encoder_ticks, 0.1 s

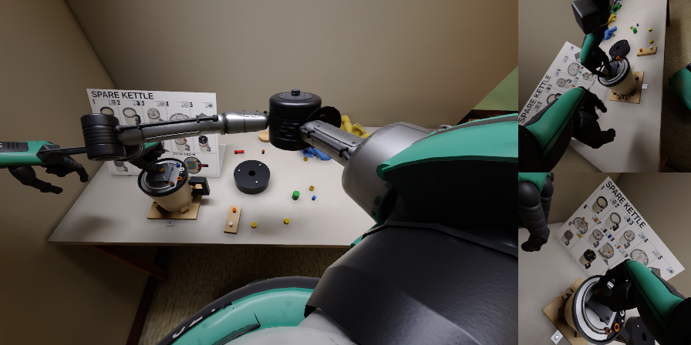R joints 77 14 -84 89 37 -91 88, 529 33 169, 1 -2 -100, 97 -25 2, 0, tips 6 36 125, 25 55 126, 7 45 70, -10 41 62, -22 40 56. L joints 68 46 -58 76 101 -77 -58, 545 202 197, 1 0 -100, -16 99 0, 22, tips 15 -21 124, 15 -73 125, 6 -43 74, -10 -40 66, -21 -39 60. Torso joints 317. Base. Head -32 48. Camera 91 -42 567, 52 -35 -77, -53 -85 3
2928,2203,1089,3063,2465,1010,3044,0,6,36,125,25,55,126,7,45,70,-10,41,62,-22,40,56,2817,2571,1390,2916,3191,1166,1385,22,15,-21,124,15,-73,125,6,-43,74,-10,-40,66,-21,-39,60,317,0,0,2048,1684,2595

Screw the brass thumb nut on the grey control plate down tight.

2928,2203,1089,3063,2464,1010,3045,0,16,42,123,20,46,122,7,45,70,-10,41,61,-22,40,56,2817,2571,1390,2916,3191,1166,1385,22,15,-21,124,15,-71,126,6,-43,74,-10,-40,65,-22,-40,59,317,0,0,2048,1684,2595
